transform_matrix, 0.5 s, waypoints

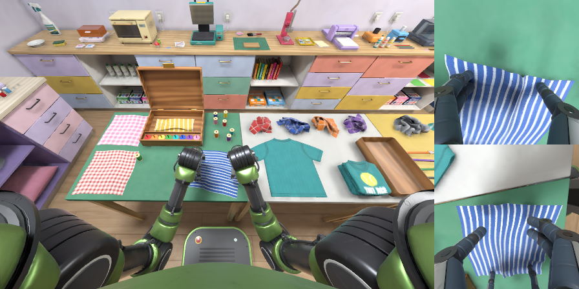R 429 -89 864, 0 0 -100, -99 10 0, 69, tips 0 -44 145, 12 42 147, -12 42 147. L 452 97 817, 1 0 -100, 100 -3 1, 107, tips 0 60 147, 12 -64 147, -12 -63 147. Base. Head 0 55. Camera 104 0 1533, 57 0 -82, 0 -100 0
right matrix: -0.105 -0.995 0.002 0.429 -0.994 0.105 0.004 -0.089 -0.004 -0.001 -1.000 0.864; gripper: 0.069; thumb: 0.000 -0.044 0.145; index: 0.012 0.042 0.147; middle: -0.012 0.042 0.147
left matrix: 0.033 0.999 0.005 0.452 0.999 -0.033 -0.001 0.097 0.000 0.005 -1.000 0.817; gripper: 0.107; thumb: 0.000 0.060 0.147; index: 0.012 -0.064 0.147; middle: -0.012 -0.063 0.147
base: 0.000 0.000 0.000
head: -0.002 0.961

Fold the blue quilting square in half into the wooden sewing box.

right thumb: 0.000 -0.043 0.145; middle: -0.012 0.043 0.146
left matrix: 0.032 0.999 0.002 0.444 0.999 -0.032 0.000 0.097 0.000 0.002 -1.000 0.816; gripper: 0.078; thumb: 0.000 0.045 0.146; index: 0.012 -0.050 0.148; middle: -0.012 -0.051 0.148
head: -0.002 0.960
